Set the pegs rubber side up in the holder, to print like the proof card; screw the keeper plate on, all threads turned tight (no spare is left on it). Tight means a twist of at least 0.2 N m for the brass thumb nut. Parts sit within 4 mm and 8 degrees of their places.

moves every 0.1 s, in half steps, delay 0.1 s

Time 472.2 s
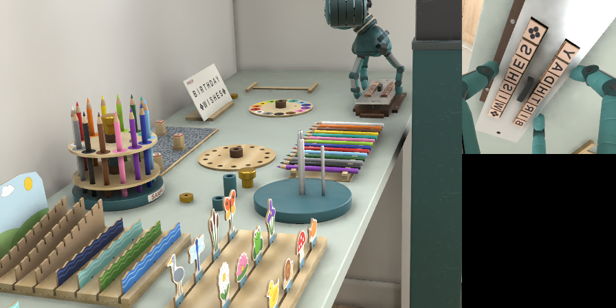C518 R584618732502600500406502535099t500435652i545526652m452528652e559555673

R500510500i496494500m505500500
R500510500i495494499m505500500
Ri495494499m505500500
Ri494493499m505500500
Ri495494500m505500500
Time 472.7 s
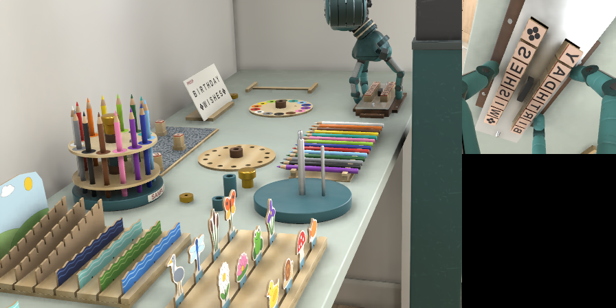C518 R584621732502600500406502535099t500435652i545526652m452528652e559555673

R500500500i495494500m505500500
Rt500508500i497495500m504500500
Rt500503500i499498500m501500500
Rt500499500i501500500m499500500
Rt500499500i501501500m499501500
Rt500498500i502501500m498501500
Rt500498500i503501500m497502500
Rt500496500i507504500m493504500
Rt500496500i513508500m492505500
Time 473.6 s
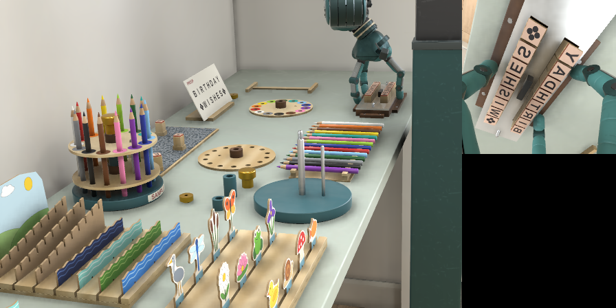C518 R584621732502600500406502535104t500432652i547527652m450529652e559555674

Rt500499500i510506500
Rt500503500m497502500
Ri501501500
Rt500503500
R500498500
R500484500
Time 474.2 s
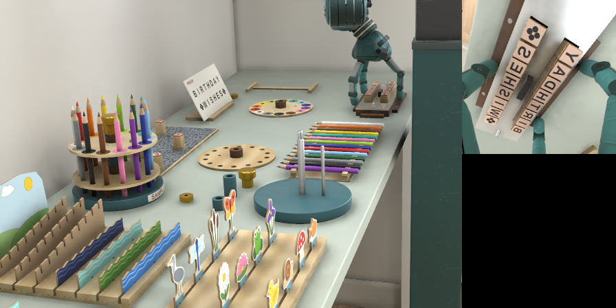C518 R584621732502600500406502535118t500432652i558534652m442533652e559555674

R500466500
R500450500
R500444500
R500460500
hold
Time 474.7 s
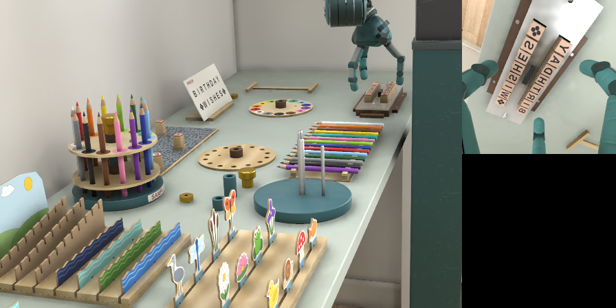C518 R584610733502600500406502535118t500433652i558534652m442533652e559555673

hold
hold
R483498510500492500500t500505500i495497500m505497500
R464496524500482500500t500511500i490494500m510494500
R444494540500472500500t500511500i489494500m510494500
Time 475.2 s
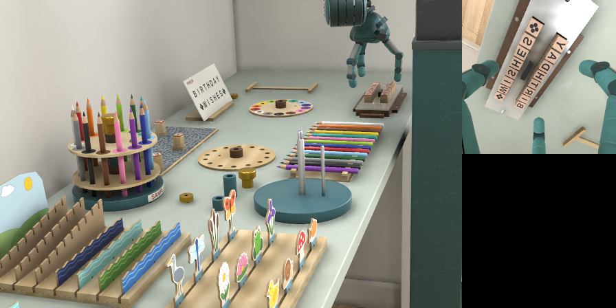C518 R581609734502600500405502531113t500435652i556532652m444532652e559555673

R429496551499464502500t500509500i489494500m510494500
R412496561499458502500i489494500m510494500
R402498563499452502500t500504500i489494500m510494500
R397500561499450502500t500505500i490494500m510494500
R393500555499450502500t500507500i490494500m510494500
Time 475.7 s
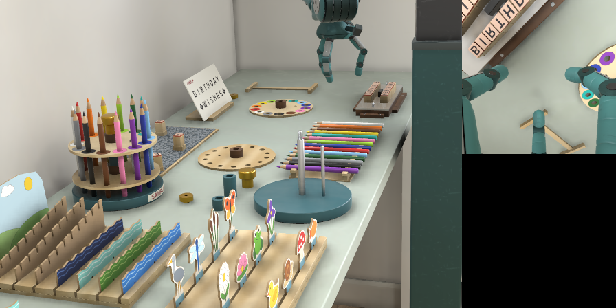C518 R560608748502600500400502495081t500447652i540523652m460523652e555554681

R390500552501450503500t500512500i490494500m510494500
R388500546501448503500t500512500i490494500m510494500
R386502539501448503500t500512500i494497500m509495500
R386502535501450503500t500511500i496497500m504497500
R384502530501450503500t500511500i497498500m503498500
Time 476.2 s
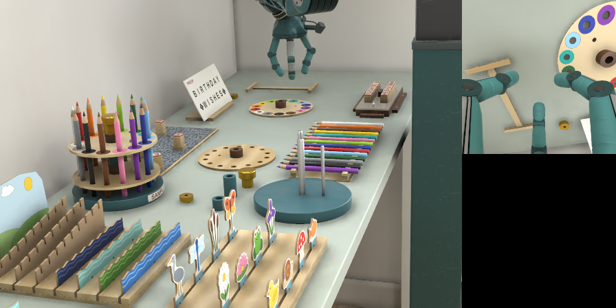C518 R531609760501600500413501451050t500462652i527516652m473515653e545550691

R383502525499450502500t500501500i495497499m504497499
R391504517499454502500t500500501i498499500m502499500
R401504513501460503500t500500501
R420506510501468503500t500506499i496498499m504498499
R436504508499474502500t500503499i501500500m499500500
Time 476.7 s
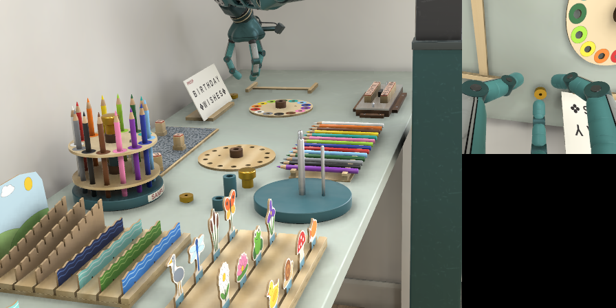C518 R505610765501600500437500422042t500468653i524514652m476514652e532543698

R457504504499482502500t500503500
R472506504502488501500
R487516501502494501500
R496526500
R501530498
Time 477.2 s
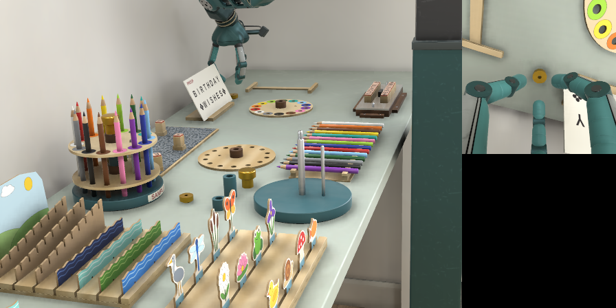C518 R494613766500600500450500413039t500472653i524514652m476514652e526539701

R502524501
R500512500
R500504500
hold
hold
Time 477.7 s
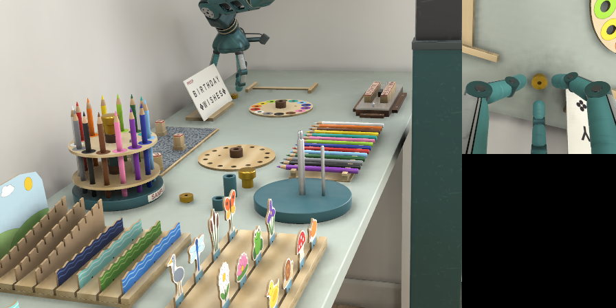C518 R494617766500600500450500414039t500472653i524514652m476514652e525538702

R500514500
R500528500
R500530500
R500522500
R500512500
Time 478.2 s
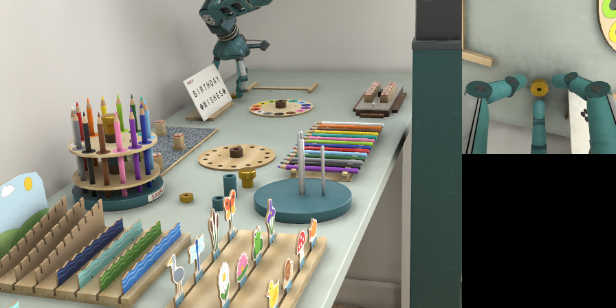C518 R494622766500600500450500414039t500472653i524514652m476514652e523537704

R500504500
hold
hold
Rt500506499i496498500m504498500
hold
Rt500505500
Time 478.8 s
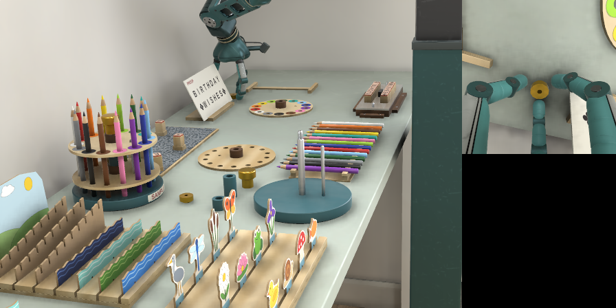C518 R494623766500600500450500414038t500473653i524514652m476514652e523535705

Rt500504500i496498500m504498500
Rt500504500i496498500m504498500
Rt500505500m504498500
Rt500504500i496498500m504498500
Rt500504500i496498500m504498500
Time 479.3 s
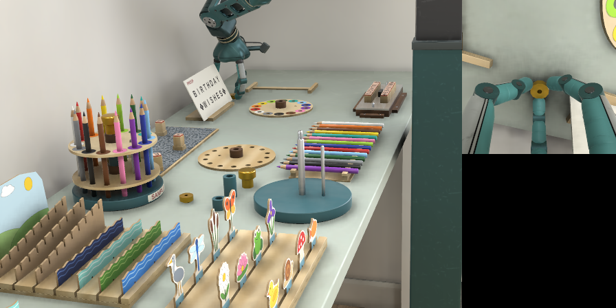C518 R494623766500600500450500414023t500482652i518510652m482510652e523535705

Rt500501500i499500500m501500500
Rt500503498i496498498m505497497
Rt500507497i492495496m509495495
Rt500509496i489494494m512493494
Rm511494495
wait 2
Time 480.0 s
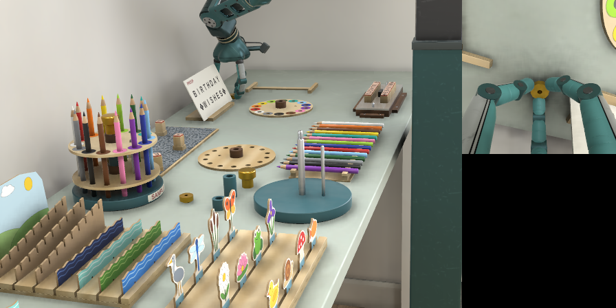C518 R494623766500600500450500414020t500483652i516509652m483510652e523535705

R500482500i491495496
R500462500
R500444500
R503436499
R516454498
